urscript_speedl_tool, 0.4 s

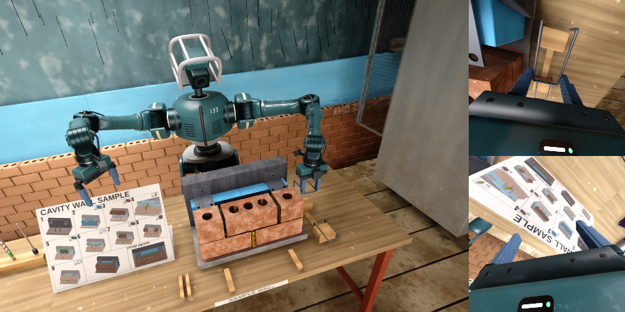R -490 512 681, 1 100 -1, -40 -1 -92, 110. L 260 656 810, 1 100 0, 96 -1 27, 53. Base. Camera 1555, -4 51 86, 100 7 0

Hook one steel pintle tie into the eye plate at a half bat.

speedl(in_tool([0.000, 0.000, 0.000, 0.00, 0.00, 0.00]), a=5) # right
rq_move(1) # right
speedl(in_tool([-0.105, -0.059, -0.182, 0.00, 0.00, 0.00]), a=5) # left
rq_move(154) # left
set_base([0.000, 0.000, 0.000])
